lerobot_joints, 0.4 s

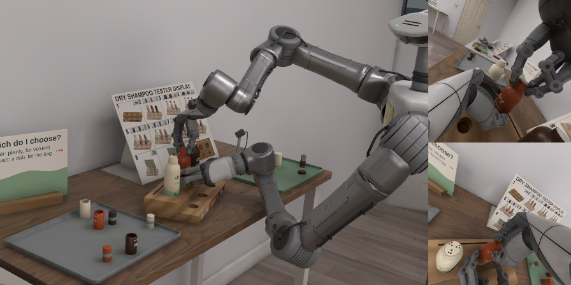R joints 104 35 -98 104 72 -87 127, 677 -24 1000, 0 1 -100, 82 -57 -1, 18, tips 16 33 134, 26 69 135, 6 67 134, -11 47 60. L joints 35 -2 -52 87 -47 -99 152, 672 -20 927, 91 -17 -38, -19 -98 0, 38, tips 14 -22 134, 26 -76 135, 6 -77 135, -11 -46 60. Torso joints 679. Base. Camera 213 1503 1497, 23 -93 -28, -96 -26 7
{"right_j1.pos": 103.8, "right_j2.pos": 34.8, "right_j3.pos": -97.6, "right_j4.pos": 103.9, "right_j5.pos": 71.6, "right_j6.pos": -86.5, "right_j7.pos": 127.1, "right_grip.pos": 18, "right_thumb_x.pos": 15.7, "right_thumb_y.pos": 33.2, "right_thumb_z.pos": 133.8, "right_index_x.pos": 25.6, "right_index_y.pos": 68.8, "right_index_z.pos": 135.1, "right_middle_x.pos": 6.5, "right_middle_y.pos": 67.0, "right_middle_z.pos": 134.2, "right_ring_x.pos": -10.7, "right_ring_y.pos": 46.9, "right_ring_z.pos": 60.1, "left_j1.pos": 35.5, "left_j2.pos": -1.7, "left_j3.pos": -51.7, "left_j4.pos": 87.5, "left_j5.pos": -46.5, "left_j6.pos": -99.3, "left_j7.pos": 151.8, "left_grip.pos": 36, "left_thumb_x.pos": 14.0, "left_thumb_y.pos": -22.4, "left_thumb_z.pos": 133.8, "left_index_x.pos": 25.6, "left_index_y.pos": -76.0, "left_index_z.pos": 135.3, "left_middle_x.pos": 6.0, "left_middle_y.pos": -76.6, "left_middle_z.pos": 135.2, "left_ring_x.pos": -11.1, "left_ring_y.pos": -46.2, "left_ring_z.pos": 60.5, "t1.pos": 679.1, "forward.pos": 0.0, "left.pos": 0.0, "turn_left.pos": 0.0}

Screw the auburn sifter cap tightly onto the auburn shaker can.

{"right_j1.pos": 109.2, "right_j2.pos": 20.6, "right_j3.pos": -102.1, "right_j4.pos": 79.6, "right_j5.pos": 101.2, "right_j6.pos": -100.9, "right_j7.pos": 156.6, "right_grip.pos": 3, "right_thumb_x.pos": 16.8, "right_thumb_y.pos": 53.5, "right_thumb_z.pos": 127.6, "right_index_x.pos": 23.7, "right_index_y.pos": 57.5, "right_index_z.pos": 131.4, "right_middle_x.pos": 5.9, "right_middle_y.pos": 60.2, "right_middle_z.pos": 131.4, "right_ring_x.pos": -10.6, "right_ring_y.pos": 46.2, "right_ring_z.pos": 60.4, "left_j1.pos": 35.4, "left_j2.pos": -1.6, "left_j3.pos": -51.7, "left_j4.pos": 87.6, "left_j5.pos": -46.5, "left_j6.pos": -99.3, "left_j7.pos": 151.8, "left_grip.pos": 22, "left_thumb_x.pos": 18.0, "left_thumb_y.pos": -40.8, "left_thumb_z.pos": 129.8, "left_index_x.pos": 25.5, "left_index_y.pos": -67.4, "left_index_z.pos": 133.3, "left_middle_x.pos": 5.7, "left_middle_y.pos": -66.9, "left_middle_z.pos": 131.9, "left_ring_x.pos": -11.1, "left_ring_y.pos": -45.5, "left_ring_z.pos": 60.9, "t1.pos": 679.2, "forward.pos": 0.0, "left.pos": 0.0, "turn_left.pos": 0.0}
